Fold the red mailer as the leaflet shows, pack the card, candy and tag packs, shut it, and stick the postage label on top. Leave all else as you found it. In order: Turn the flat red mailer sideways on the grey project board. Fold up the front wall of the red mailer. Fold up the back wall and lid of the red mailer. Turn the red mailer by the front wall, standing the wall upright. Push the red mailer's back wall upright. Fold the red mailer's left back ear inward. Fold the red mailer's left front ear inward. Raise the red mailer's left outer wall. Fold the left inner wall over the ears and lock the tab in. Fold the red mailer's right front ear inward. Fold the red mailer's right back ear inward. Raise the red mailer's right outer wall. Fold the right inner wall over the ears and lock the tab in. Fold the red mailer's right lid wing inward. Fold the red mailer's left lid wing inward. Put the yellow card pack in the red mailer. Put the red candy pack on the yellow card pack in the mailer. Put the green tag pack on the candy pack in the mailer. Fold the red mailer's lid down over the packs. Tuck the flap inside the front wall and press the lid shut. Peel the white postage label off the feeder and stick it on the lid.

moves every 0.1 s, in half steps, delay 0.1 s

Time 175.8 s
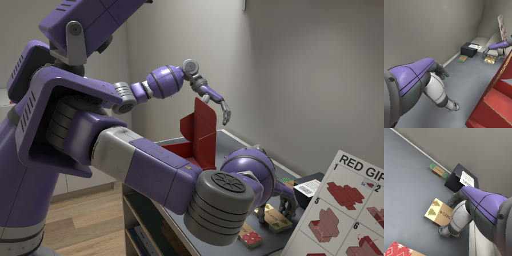C522 R561642446500600499588501547055t516511624i521581625m504581625r487581622e514580365 L524613548493587450401500514076t515499624i521408626m504408625r488407622e439594550

R439456523498504506500
R416470531497506508500e511492515
R408478535497506508500
R405482535496506509500
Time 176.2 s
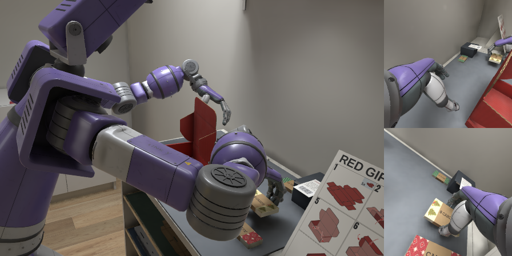C522 R549633450497600499590504544055t516511624i521581625m504581625r487581622e515578365 L524613548493587450401500514076t515499624i521408626m504408625r488407622e439594550

R403480536496506509500
R404480534496506509500
R404482534496506509500
R403482536496506509500e523506571
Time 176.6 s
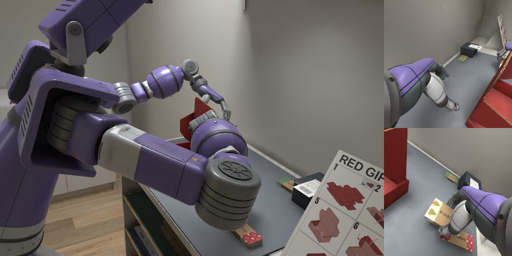C522 R526628458490599496591511539055t516511624i521581625m504581625r487581622e520580377 L524612548493587450401500514076t515499624i521408626m504408625r488407622e439594550

R404482537496506509500
R406482541496506509500
R409484548496506509500e518488604
R422488564497504508500e518458616
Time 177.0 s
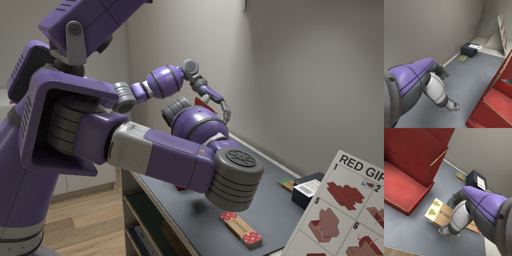C522 R508625465484599494592517535055t516511624i521581625m504581625r487581622e523582390 L524612548493587450401500514076t515499624i521408626m504408625r488407622e439594550

R437492580e511440621
R452498591e498440619
R464498595e485462610
R474502597e476488599
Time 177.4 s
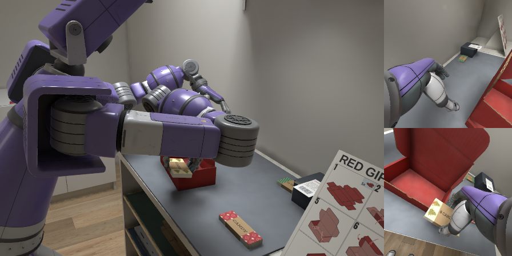C522 R493623484481598493592520533055t516511624i521581625m504581625r487581622e524570422 L524612548493587450401500514076t515499624i521408626m504408625r488407622e439593550

R483506599502500497500e472500591
R509512587506500485500
R532520575511500474500
R541536556511500474500
